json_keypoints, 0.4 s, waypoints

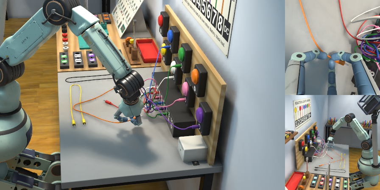R 448 -161 53, 11 42 -90, 99 -4 11, 11, tips 0 -24 134, 8 0 136, -8 2 136. Base. Camera 202 -1495 988, 18 84 -52, 98 -19 4
{"arm": {"points": [434.6, -211.9, 161.2, 433.1, -160.7, 51.6, 463.5, -161.9, 54.9], "thumb": [0.0, -23.6, 133.9], "index": [8.4, 0.1, 135.7], "middle": [-7.6, 2.1, 135.7]}, "base": [0.0, 0.0, 0.000]}

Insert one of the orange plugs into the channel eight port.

{"arm": {"points": [535.3, -201.0, 143.5, 536.7, -150.7, 33.8, 563.0, -151.8, 36.8], "thumb": [0.0, -23.7, 133.6], "index": [-4.0, -0.8, 129.8], "middle": [6.2, -0.1, 126.7]}, "base": [0.1, 0.1, 0.000]}
